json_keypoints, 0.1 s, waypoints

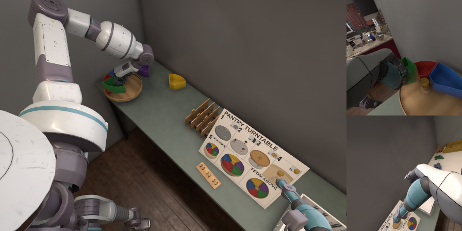R 610 -45 586, 41 74 -54, 88 -48 1, 119, tips 21 -14 152, 30 130 154, 6 130 154. L 62 766 177, -25 17 -95, 91 39 -16, 0, tips 21 -47 152, 34 -64 155, 7 -66 154. Base. Camera 303 -108 1024, 4 57 -82, 100 -9 -1
{"right": {"points": [561.6, -133.1, 651.0, 549.2, -11.7, 585.3, 671.4, -77.9, 586.9], "thumb": [21.3, -13.6, 151.9], "index": [29.9, 129.7, 153.6], "middle": [5.8, 130.3, 154.5]}, "left": {"points": [91.3, 745.6, 291.1, 70.8, 770.3, 175.1, 52.7, 762.6, 178.3], "thumb": [21.4, -47.1, 152.3], "index": [34.0, -64.2, 154.6], "middle": [7.2, -65.7, 153.8]}, "base": [0.0, 0.0, 0.000]}

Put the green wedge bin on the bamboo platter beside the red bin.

{"right": {"points": [561.5, -133.8, 650.5, 549.0, -12.3, 584.9, 671.2, -78.5, 586.1], "thumb": [21.2, -13.5, 151.9], "index": [30.0, 129.5, 153.6], "middle": [5.7, 130.2, 154.5]}, "left": {"points": [91.2, 745.5, 261.1, 71.0, 770.3, 145.0, 52.5, 762.5, 148.4], "thumb": [25.8, -73.5, 141.3], "index": [29.8, -50.7, 148.2], "middle": [7.5, -53.4, 147.3]}, "base": [0.0, 0.0, 0.001]}
